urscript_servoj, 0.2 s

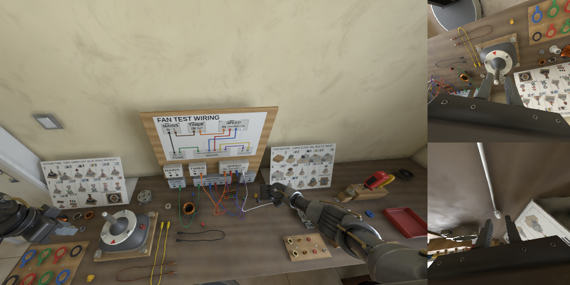R joints 32 29 -59 60 -31 -76 147, 518 -438 31, 17 -64 -75, 97 26 0, 28. L joints 110 89 -114 138 -76 -7 110, 326 449 352, 17 -10 -98, 47 88 0, 28. Torso joints 921. Base. Camera 134 -6 864, 74 -6 -67, -7 -100 0
servoj([0.5587, 0.5093, -1.0317, 1.0540, -0.5329, -1.3351, 2.5724]) # right
rq_move(191) # right
servoj([1.9181, 1.5530, -1.9939, 2.4084, -1.3233, -0.1174, 1.9132]) # left
rq_move(191) # left
set_torso([0.921])
set_base([0.000, 0.000, 0.0000])

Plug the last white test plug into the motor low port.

servoj([0.5687, 0.4936, -1.0754, 0.9986, -0.4884, -1.2895, 2.5614]) # right
servoj([1.9184, 1.5538, -1.9938, 2.4092, -1.3236, -0.1174, 1.9133]) # left
set_base([0.000, 0.000, 0.0004])
